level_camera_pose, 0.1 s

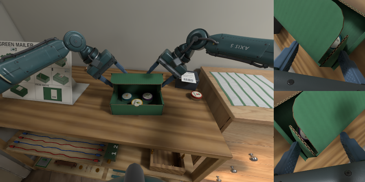R 86 269 424, -56 82 16, -78 -58 23, 76. L -84 269 425, 59 79 17, -76 61 -21, 76. Base. Head -1 39. Camera 422, 0 62 78, 100 0 0
R521567356444582516422442523076 L479567356559579517424561479076 B500500500 E500500

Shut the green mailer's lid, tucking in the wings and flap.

R521570355441580511421440515075 L479570355559580511421560485075 E501500
